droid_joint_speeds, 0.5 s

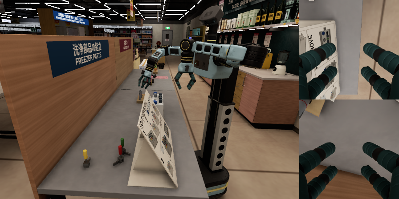R joints 92 61 -105 115 -112 59 137, 509 -208 997, 39 12 -91, -26 97 2, 34, tips 19 -25 131, 19 25 131, -19 25 131, -19 -25 131. L joints 113 75 -100 125 -78 96 -148, 379 282 1122, 0 0 -100, -95 31 0, 35, tips 19 26 131, 19 -25 131, -19 -25 131, -19 25 131. Torso joints 781. Base. Camera 807 1121 1375, -25 -91 -34, -97 26 2

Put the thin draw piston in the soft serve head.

[-0.19, 0.15, -0.04, -0.06, -0.30, 0.04, 0.59, 0.69, 0.000, 0.000, 0.000, 0.000, 0.000, 0.000, 0.000, 0.000, 0.000, 0.000, 0.000, 0.000, 0.00, 0.00, 0.00, 0.00, 0.00, 0.00, 0.00, 0.69, 0.000, 0.000, 0.000, 0.000, 0.000, 0.000, 0.000, 0.000, 0.000, 0.000, 0.000, 0.000, 0.000, 0.000, 0.000, 0.000]
